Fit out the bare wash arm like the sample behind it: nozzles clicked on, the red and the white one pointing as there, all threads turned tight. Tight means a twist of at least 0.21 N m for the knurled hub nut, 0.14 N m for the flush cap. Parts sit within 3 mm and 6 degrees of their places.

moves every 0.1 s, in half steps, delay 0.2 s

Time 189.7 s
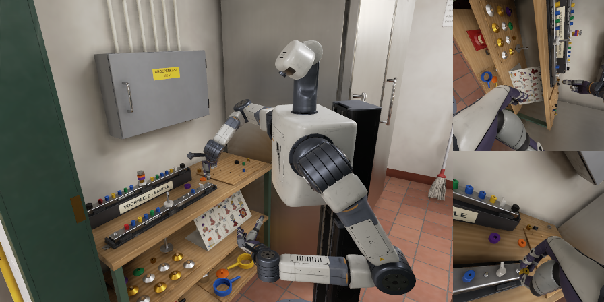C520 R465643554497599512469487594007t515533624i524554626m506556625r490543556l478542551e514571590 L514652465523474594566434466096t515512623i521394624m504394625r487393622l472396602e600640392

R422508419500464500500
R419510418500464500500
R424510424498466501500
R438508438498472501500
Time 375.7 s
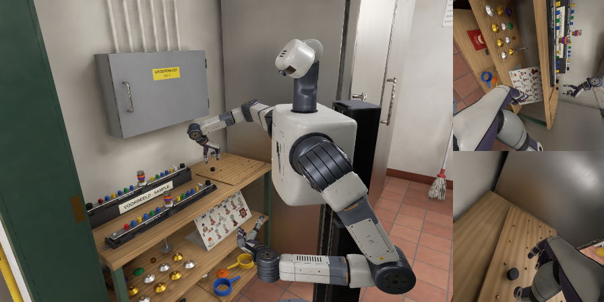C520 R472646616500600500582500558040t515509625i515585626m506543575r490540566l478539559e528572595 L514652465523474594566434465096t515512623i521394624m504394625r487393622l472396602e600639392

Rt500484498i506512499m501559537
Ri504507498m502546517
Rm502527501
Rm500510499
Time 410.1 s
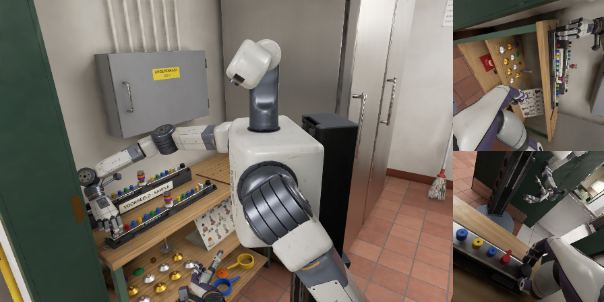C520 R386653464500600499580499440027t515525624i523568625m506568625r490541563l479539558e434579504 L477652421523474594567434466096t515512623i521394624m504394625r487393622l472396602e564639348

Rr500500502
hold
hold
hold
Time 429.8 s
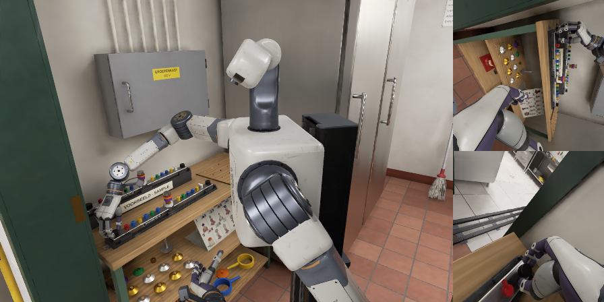C520 R386653464500600500487500401027t514525624i524568625m505567625r490540559l478540553e449574526 L477652421523475594567434466096t515512623i521394624m504394625r487393622l472396602e564639348

R499502498500382500500l501498503
R500500500500382500500r500499503
R500498500502416499500l500500502
R501498502504460498500
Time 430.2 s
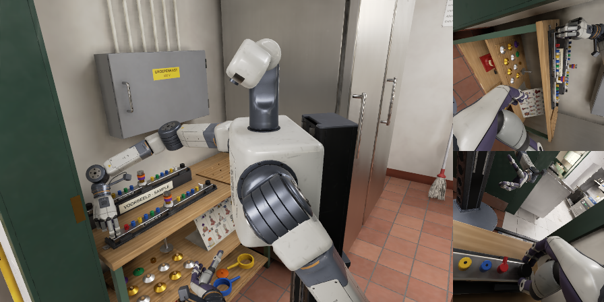C520 R386653464500600499563499422028t514525624i524568625m506568625r490539563l479538557e436579507 L477652421523474594567434466096t515512623i521394624m504394625r487393622l472396602e564639348

R500500504r500501501
Rr500501501l500501501
Rr500501501
hold
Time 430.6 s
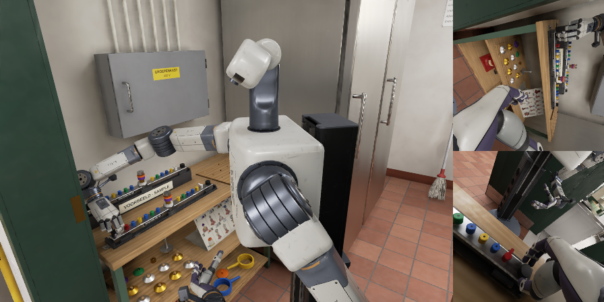C520 R386653465501600500582499443028t514525624i524568625m506568625r490540565l478539559e434579502 L477652421523474594567434466096t515512623i521394624m504394625r487393622l472396602e564639348

Rt501502500i500498500m500498500
R500500500501502502500t501505500i500495500m500495500
R500500500501504502500m500495500
R500500500500512500500t500505500i500495500m500495500
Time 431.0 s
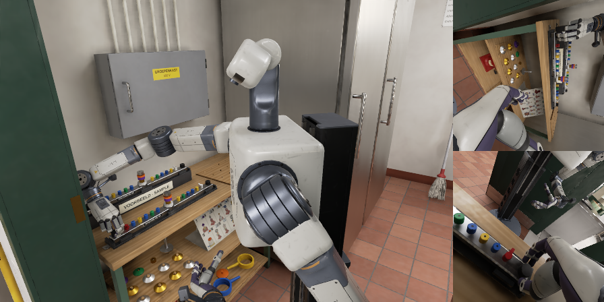C520 R386653464500600500582500443026t515526624i524566625m506567625r490540566l478539559e434579502 L477652421523474594567434466096t515512623i521394624m504394625r487393622l472396602e564639348

R500500500500522500500t500504499i499498499m500498499
R500502500500550500500t501511497i499495498m500496498r500500498l501500498e520492543
R499502503498584501500t502517495i498493498m499493497r500500497
R501500502498606501500t502517495i499492498m499493497l501500497
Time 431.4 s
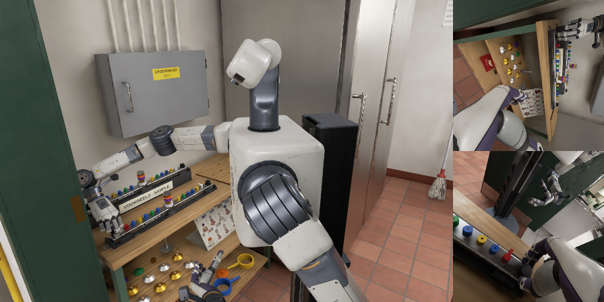C520 R386653464500600501575500433021t514528625i524564625m506564626r490540566l478539559e436578507 L477652421523474594567434466096t515512623i521394624m504394625r487393622l472396602e564639348

R501498502498612501500t502517495i498491498m500492497r500500497
R500498500500612500500r500500497l501500498
R500498500500610500500r500500497l500500498
R500498500498594501500i499491497r500500497l500500498e537456541
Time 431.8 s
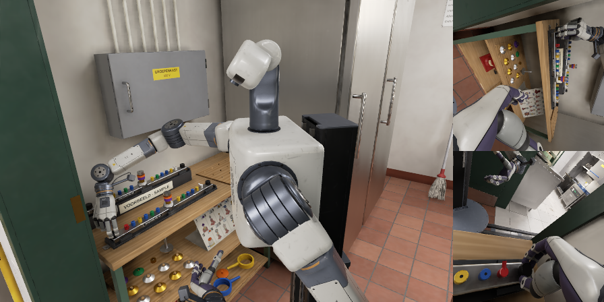C520 R386653464500600500511500401019t514530624i524563625m506564625r490540562l479539556e448574525 L477652421523475594567434466096t515512623i521394624m504394625r487393622l472396602e564639348

R500498500498570501500
R499500498501554502500t503517495r500501497l500501498
R499498498501548502500
R499498498500546500500e482426474
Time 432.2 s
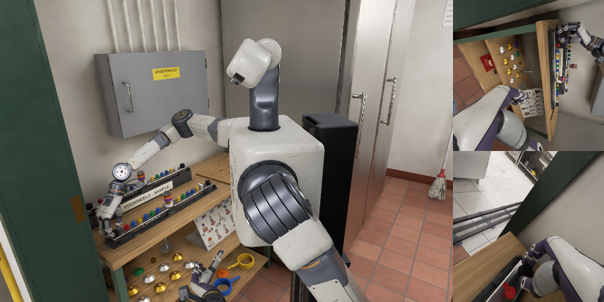C520 R386653464501600500452500412019t514529624i524563625m507564625r491540559l479539554e453565530 L477652421523475594567434466096t515512623i521394624m504394625r487393622l472396602e564639348

R500498500498530501500t504517495m499492497r499501499l500501499
hold
hold
Ri498492498r500501499l500501499
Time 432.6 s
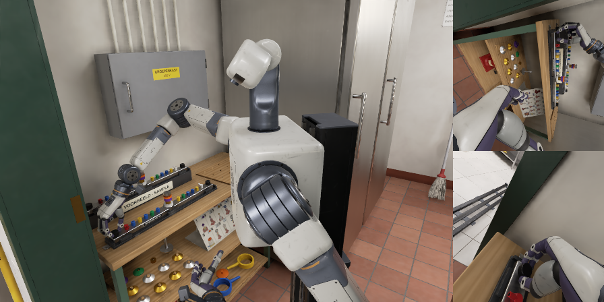C520 R386653464499600500431499427019t514529624i524563625m506564625r490542557l478541552e450555526 L477652421523474594567434466096t515512623i521394624m504394625r487393622l472396602e564639348

hold
Rt501510498i499495499m500496499
R499498498502494499500t500501500i500499500m500499500r500499501l500499501
R499498498502480499500t500498500i500502500m500502500
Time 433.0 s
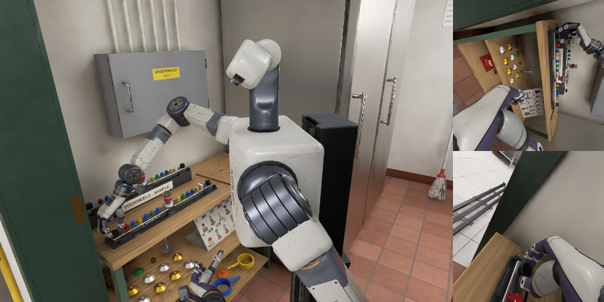C520 R386653464500600500431499427019t515529624i524563626m506563625r490542556l478542551e450555526 L477652421523474594567434466096t515512623i521394624m504394625r487393622l472396602e564639348

R500500500500462500500t500497500i500504500m500504500
R501500502499448498500
R499500503499442498500
R500500500500430500500r500500502l501500502
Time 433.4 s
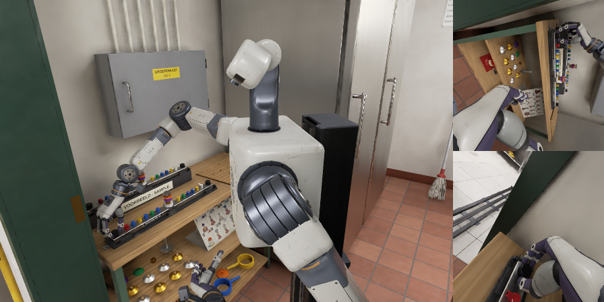C520 R386653464500600501446500416025t515526625i524566626m506566625r490541557l478541552e452566530 L477652421523474594567434466096t515512623i521394624m504394625r487393622l472396602e564639348

R500502500498412501500r500499504l500500503
R499500498498394501500r500499503l500500503
R499500498500386500500r500499506l500500503
R499500498500382500500i500501500l501498504
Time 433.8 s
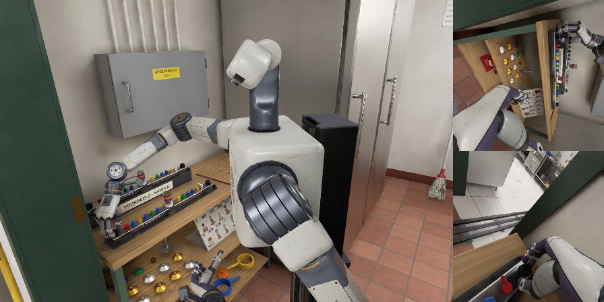C520 R386653465500600500498500400027t515525625i524567626m506567625r490541560l478541554e447575524 L477652421523475594567434466096t515512623i521394624m504394625r487393622l472396602e564639348

R502500499502382499500m500501500r500500504
R502500499502398499500l501499503
R501500502503442501500
R499500503503480501500r500500501
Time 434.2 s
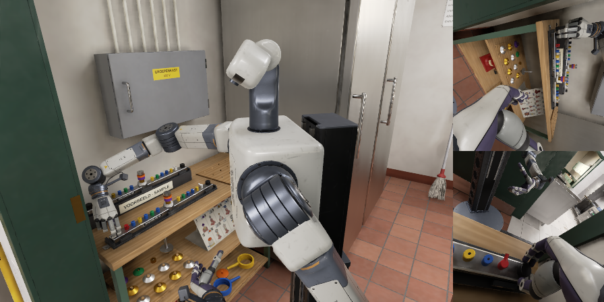C520 R386653464500600499572499430028t515525625i524568626m506568625r490540565l479539559e435579505 L477652421523474594567434466096t515512623i521394624m504394625r487393622l472396602e564639348

hold
hold
hold
hold
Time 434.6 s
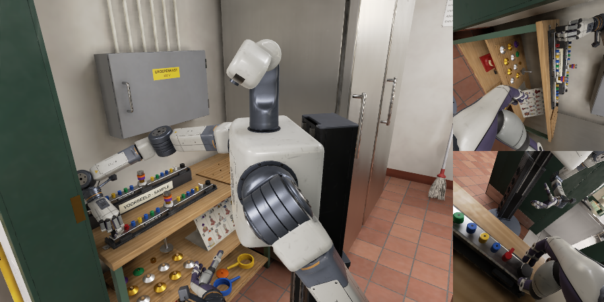C520 R386653464500600499582500443028t515525625i524568626m506568625r490540566l479539560e434579503 L477652421523475594567434466096t515512623i521394624m504394625r487393622l472396602e564639348

R500500500500502500500t500506500i500494500m500495500
R501500502500506500500
R501500502500516500500t500506500i500493500m500495500
R500502500500528500500t500502499i499497499m500499499e509494522
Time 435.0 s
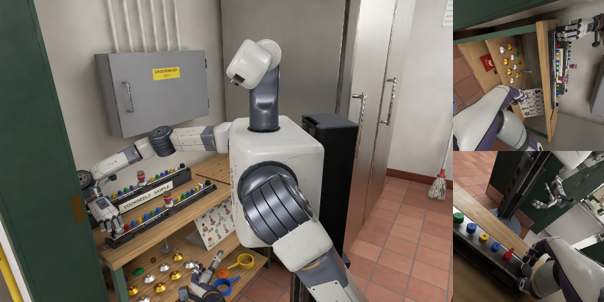C520 R386653464500600500582500442023t515527625i524566626m506566626r490540566l479539560e434579503 L477652421523474594567434466096t515512623i521394624m504394625r487393622l472396602e564639348

R500502500500560500500t501509497i499495498m500497498r500500499l500500499
R500502500500592500500t502515495i498492497m500494497r500500497l500500497
R501500502500608500500t503519494i498490497m500492497l501500497
R501498502498612501500r500500497
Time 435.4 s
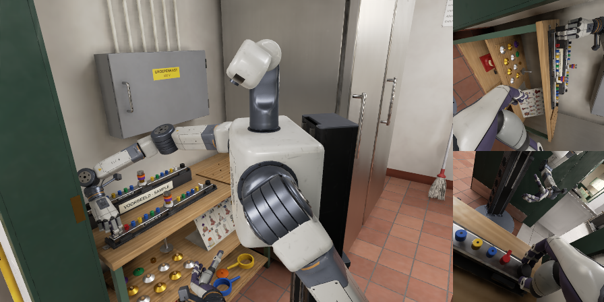C520 R386653464500600500559500420020t514529624i524564626m506564625r490540566l479539559e439577513 L477652421523474594567434466096t515512623i521394624m504394625r487393622l472396602e564639348

R500498500498610501500t504517495r500500497l501501497e562468576
R500498500498606501500r500500497
R502498499498576501500r500500497l500500498
R500498500498542501500t505515496i498492497m499494498r500500497l500500498
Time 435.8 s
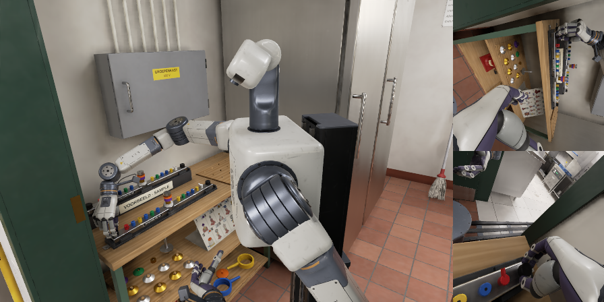C520 R386653465501600500486501401019t513530624i524563626m506564625r490540562l479540555e451572528 L477652421523475594567434466096t515512623i521394624m504394625r487393622l472396602e564639348

R499498498500520500500t508516495i498491497m499492497l500500498
R497498499501516502500t509517495r500501498l500501498
R500500500500498500500l500501498
Rt509518495r500501499
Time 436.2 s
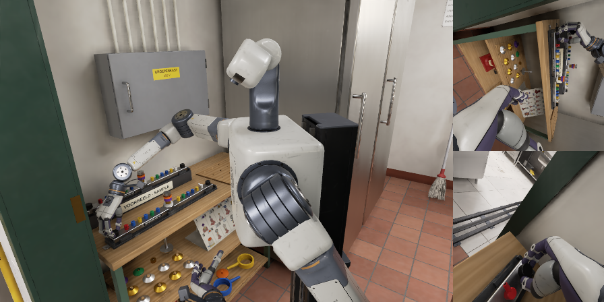C520 R386654464500600500457500410018t511530624i524562625m506564625r490540558l479540553e453568530 L477652421523474594567434466096t515512623i521394624m504394625r487393622l472396602e564639348

hold
Rt509518495r499501499l500501499
hold
Rt507514496i498493498m500494498
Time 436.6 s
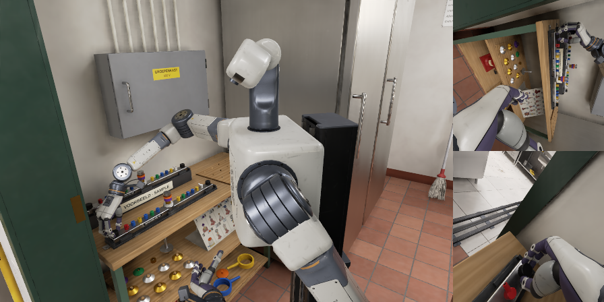C520 R386654465500600500460500409018t512530624i524563625m506563625r490541557l478542551e453569530 L477652421523474594567434466096t515512623i521394624m504394625r487393622l472396602e564639348

R501498497500496500500t503505499i499497499m500498499r501500500
R501498497500488500500t500499500i500501500m500501500l500499501
R499498498501462502500t500497500i500503500m500503500
R500498500501438502500t500497500i500504500m500504500
R500500500500448500500i500502500
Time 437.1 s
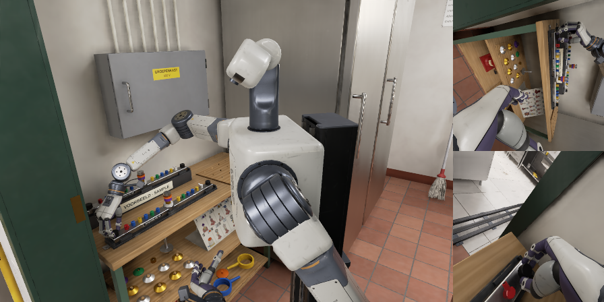C520 R386653464500600500471500404022t512527624i524565625m505565625r491541557l478541551e452571529 L477652421523474594567434466096t515512623i521394624m504394625r487393622l472396602e564639348

Ri500502500m500501500r500499501
Rt501500500r499499502l501500502
Rt502500500r499499504l501499504
R500500500m501500500l500499503
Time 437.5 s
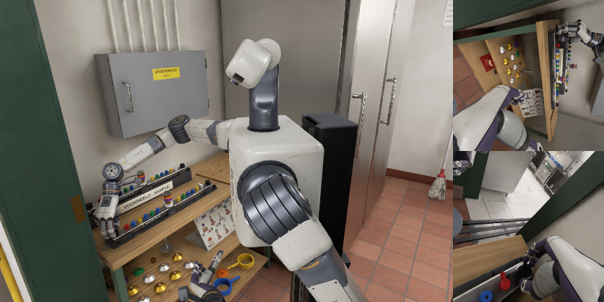C520 R386653464500600500494500400027t512526624i524568625m506567625r490540558l478541553e449574526 L477652421523474594567434466096t515512623i521394624m504394625r487393622l472396602e564639348

Rt502500500m501501500r500500506l501498503
Rl501498503
hold
R501502502r500500502
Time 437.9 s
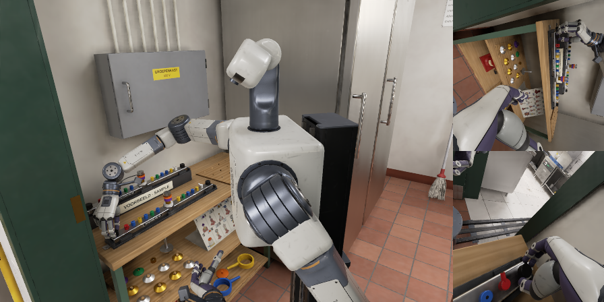C520 R386653464500600500493500400027t514526624i524568625m506568625r490540564l479539557e449574526 L477652421523474594567434466096t515512623i521394624m504394625r487393622l472396602e564639348

Rl500501501
hold
hold
Rt500504500i499495500m500496500l500500501
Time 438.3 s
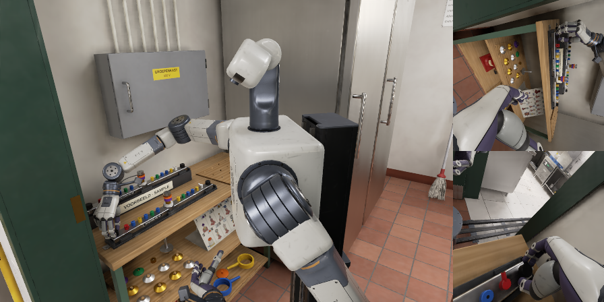C520 R386654464500600500493500400027t515526624i524568625m506568625r490540566l479539558e449574526 L477652421523474594567434466096t515512623i521394624m504394625r487393622l472396602e564639348

hold
Rt500504500i500495500m500496500
R499500498500502500500t500499500i500499500m500496500
Rt501506499i500496499m500498499
R500500500500504500500t502518495i499491497m499494497r500501498l500501498
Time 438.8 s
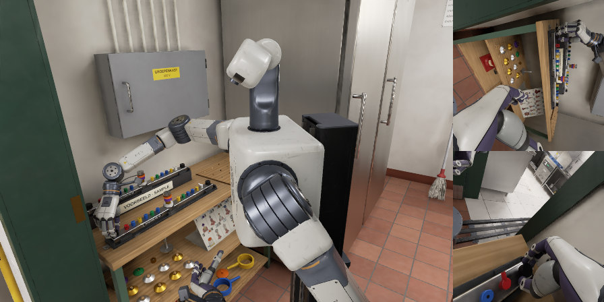C520 R386654464500600500493500400022t515528625i524564626m506565625r490540566l479539559e449574526 L477652421523474594567434466096t515512623i521394624m504394625r487393622l472396602e564639348

R500500500500514500500t503528490i498487495m499490495r500500497l501500497
R500498500500522500500t503529489i497486495m499488495l501500497
R500498500500526500500t503529489i497486495m500487495r500500497l501500498
R497498499500528500500r500500497l500500498
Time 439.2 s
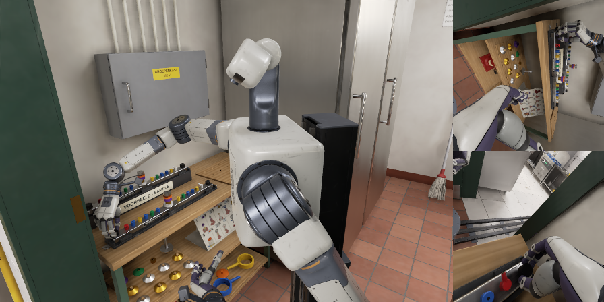C520 R386654464500600500486500401018t515530624i524562625m506563624r490540564l479539557e450573527 L477652421523474594567434466096t515512623i521394624m504394625r487393622l472396602e564639348

R497498499500530500500t506528489r500500497l500500498
R499498498500528500500r500500497l500500498
R500498500500528500500
R500498500500528500500t510529489r500501497l500501498
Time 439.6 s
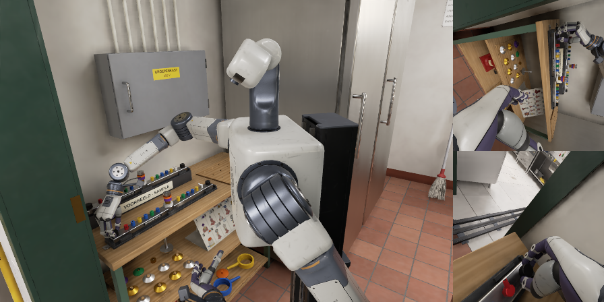C520 R386654464501600500465500406017t510530624i523560625m507564625r491540560l479539554e452570529 L477652421523474594567434466096t515512623i521394624m504394625r487393622l472396602e564639348

R498498501501528502500
R500496500500528500500
R500496500500522500500t513529488i498489496m498485493r499501499l500501499
R500498500500514500500
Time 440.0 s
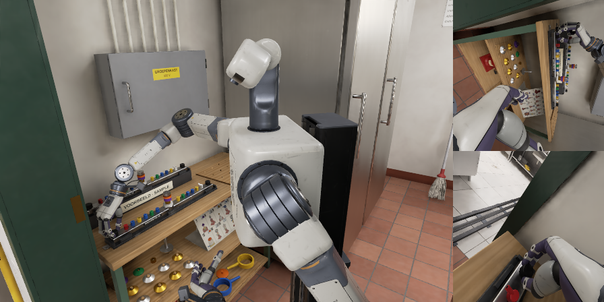C520 R386654464500600500450500414017t509530624i523560625m507564625r491541557l479540552e453566530 L477652421523474594567434466096t515512623i521394624m504394625r487393622l472396602e564639348

R500496500500510500500
R500496500500510500500t515529489r500501499l500501499
R499496498500512500500
R500496500500510500500e494476492
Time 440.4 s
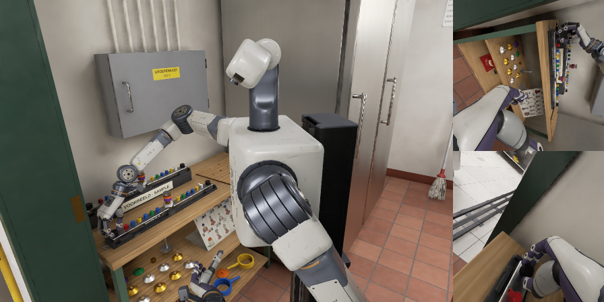C520 R386654464500600500441500419016t509531623i524560625m505564625r490542557l478541551e453564530 L477652421523474594567434466096t515512623i521394624m504394625r487393622l472396602e564639348

Re494480492
R500500500500498500500t515529488i497487495m500485494r500501500e501508502
Re505514506
hold
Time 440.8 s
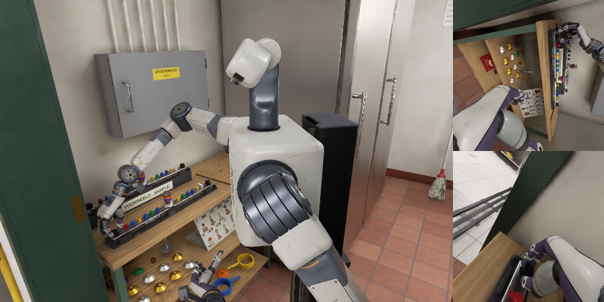C520 R386654464500600499438499422016t512531624i524560625m505564625r490542556l478542551e452562530 L477653421523474594567434466096t515512623i521394624m504394625r487393622l472396602e564639348

hold
hold
R502496499502490499500t508518494i498492497m500491496
R499494498502480499500t501503500i500499500m500498500
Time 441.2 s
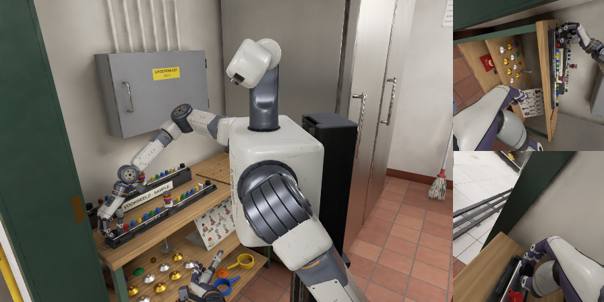C520 R386654464500600499439499421016t513531624i524560625m506564625r490543556l478542551e453563530 L477652421523474594567434466096t515512623i521394624m504394625r487393622l472396602e564639348

R499494498503480501500t500498500i500502500m500502500
R500492500501486502500t499497500i500503500m500504500
R500486500500492500500t500493499i500508500m500508500r500499501l500499501
R500478500t501484499i500518500m500515500r500500503
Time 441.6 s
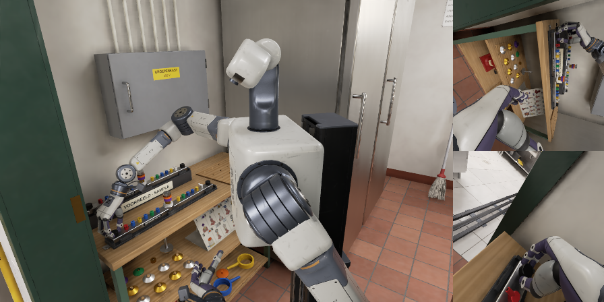C520 R386653464500600500450500413023t513527624i525563625m505566625r490543556l478542551e453566530 L477652421523474594567434466096t515512623i521394624m504394625r487393622l472396602e564639348

R505464497t502486500i499515500m501511500r500499504l501498505
R515448494t502493500i499508500r500498507l501499504
R539430484l501499506
R563422474r500499505
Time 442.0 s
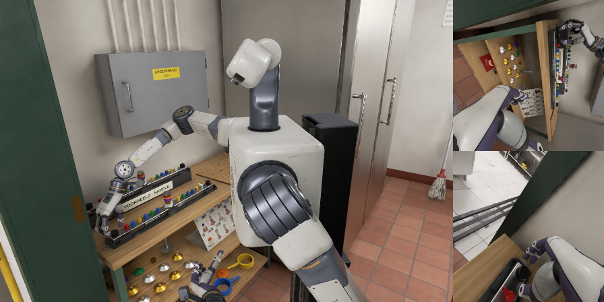C520 R387647464500600500451500413051t514513624i524579625m506579625r490542560l478540554e455563532 L477652421523474594567434466096t515512623i521394624m504394625r487393622l472396602e564639348

R580420467r500500502l500499503
R582426466r500500502
R574436468l500500501
R564450471e529466512
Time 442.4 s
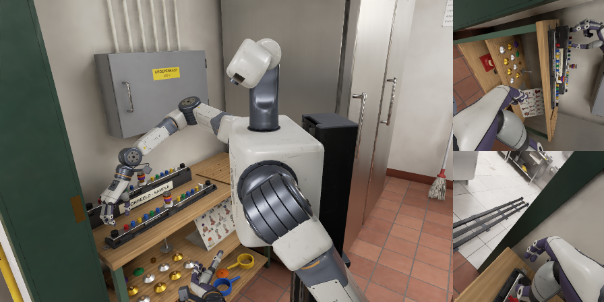C520 R400632458500600500451500413050t515514624i524579625m506580625r490540565l479539559e463554537 L477652421523474594567434466096t515512623i521394624m504394625r487393622l472396602e564639348

R552462475e515432490
R541472483e508404473
R521484493e503430476
hold
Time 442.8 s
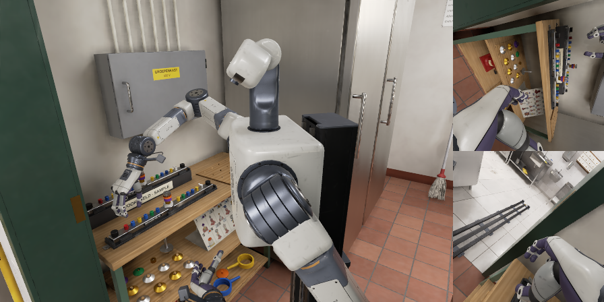C520 R413622453500600500451500413050t515514624i524579625m506580625r490540566l479539559e467541536 L477652421523475594567434466096t515512623i521394624m504394625r487393622l472396602e564639348

hold
hold
hold
hold
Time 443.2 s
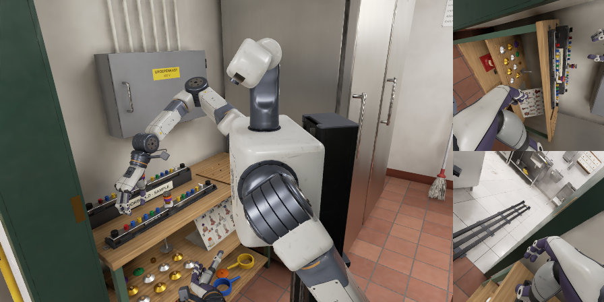C520 R415621453500600500451500413050t515514624i524579625m506580625r490540566l479539559e467537535 L477652421523474594567434466096t515512623i521394624m504394625r487393622l472396602e564639348

hold
hold
hold
hold
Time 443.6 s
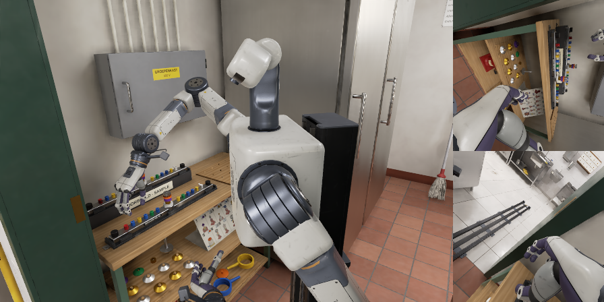C520 R415621452500600500451500413050t515514624i524579625m506580625r490540566l479539559e467537535 L477652421523474594567434466096t515512623i521394624m504394625r487393622l472396602e564639348

hold
hold
hold
hold
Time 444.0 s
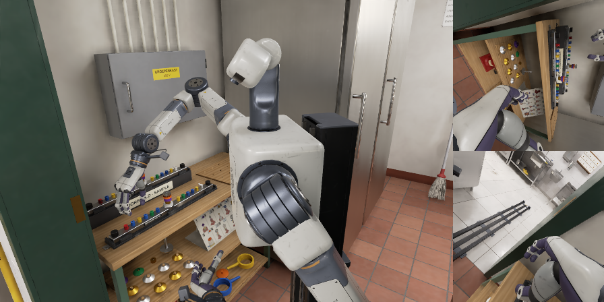C520 R415621452500600500451500413050t515514624i524579625m506580625r490540566l479539559e467537535 L477652421523474594567434466096t515512623i521394624m504394625r487393622l472396602e564639348

hold
hold
hold
hold
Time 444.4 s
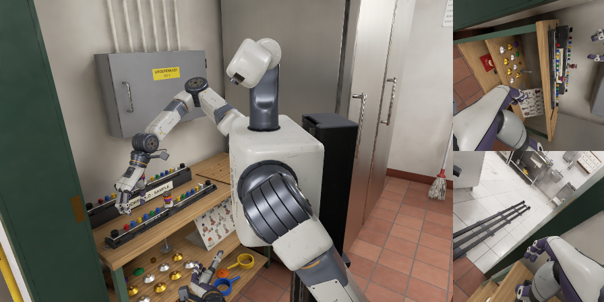C520 R415621453500600500451500413050t515514624i524579625m506580625r490540566l479539559e467537535 L477652421523474594567434466096t515512623i521394624m504394625r487393622l472396602e564639348

done
